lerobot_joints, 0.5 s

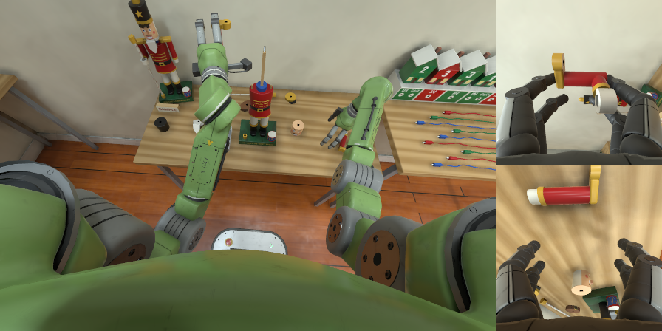R joints 18 21 34 49 57 -129 -130, 599 -316 68, 8 17 -98, -94 33 -2, 118, tips 18 -67 147, 18 66 146, -18 67 146, -18 -67 146. L joints -22 -29 69 96 -26 -65 46, 599 144 441, 98 22 0, 0 0 -100, 68, tips 18 44 147, 18 -40 146, -18 -25 146, -18 25 146. Torso joints 635. Base. Camera 94 4 739, 43 3 -90, 8 -100 0
{"right_j1.pos": 17.8, "right_j2.pos": 20.9, "right_j3.pos": 34.1, "right_j4.pos": 49.2, "right_j5.pos": 56.8, "right_j6.pos": -128.6, "right_j7.pos": -130.2, "right_grip.pos": 93, "right_thumb_x.pos": 18.1, "right_thumb_y.pos": -67.3, "right_thumb_z.pos": 146.8, "right_index_x.pos": 18.4, "right_index_y.pos": 66.3, "right_index_z.pos": 146.4, "right_middle_x.pos": -18.4, "right_middle_y.pos": 67.0, "right_middle_z.pos": 146.5, "right_ring_x.pos": -18.4, "right_ring_y.pos": -67.0, "right_ring_z.pos": 146.4, "left_j1.pos": -21.8, "left_j2.pos": -28.9, "left_j3.pos": 69.1, "left_j4.pos": 95.8, "left_j5.pos": -26.2, "left_j6.pos": -64.6, "left_j7.pos": 46.5, "left_grip.pos": 54, "left_thumb_x.pos": 18.3, "left_thumb_y.pos": 44.0, "left_thumb_z.pos": 146.6, "left_index_x.pos": 18.4, "left_index_y.pos": -39.5, "left_index_z.pos": 146.5, "left_middle_x.pos": -18.4, "left_middle_y.pos": -25.2, "left_middle_z.pos": 145.7, "left_ring_x.pos": -18.4, "left_ring_y.pos": 24.5, "left_ring_z.pos": 145.6, "t1.pos": 634.7, "forward.pos": 0.0, "left.pos": 0.0, "turn_left.pos": 0.0}

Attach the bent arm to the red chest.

{"right_j1.pos": 21.4, "right_j2.pos": 24.2, "right_j3.pos": 32.7, "right_j4.pos": 46.9, "right_j5.pos": 57.3, "right_j6.pos": -129.3, "right_j7.pos": -133.3, "right_grip.pos": 94, "right_thumb_x.pos": 18.2, "right_thumb_y.pos": -67.5, "right_thumb_z.pos": 146.1, "right_index_x.pos": 18.4, "right_index_y.pos": 66.7, "right_index_z.pos": 146.3, "right_middle_x.pos": -18.4, "right_middle_y.pos": 67.0, "right_middle_z.pos": 146.5, "right_ring_x.pos": -18.4, "right_ring_y.pos": -66.9, "right_ring_z.pos": 146.4, "left_j1.pos": -24.5, "left_j2.pos": -28.9, "left_j3.pos": 64.7, "left_j4.pos": 95.5, "left_j5.pos": -32.2, "left_j6.pos": -62.3, "left_j7.pos": 51.6, "left_grip.pos": 41, "left_thumb_x.pos": 18.3, "left_thumb_y.pos": 29.4, "left_thumb_z.pos": 145.5, "left_index_x.pos": 18.4, "left_index_y.pos": -19.2, "left_index_z.pos": 143.3, "left_middle_x.pos": -18.4, "left_middle_y.pos": -17.0, "left_middle_z.pos": 143.7, "left_ring_x.pos": -18.4, "left_ring_y.pos": 16.2, "left_ring_z.pos": 143.7, "t1.pos": 634.7, "forward.pos": 0.1, "left.pos": -0.1, "turn_left.pos": 0.0}
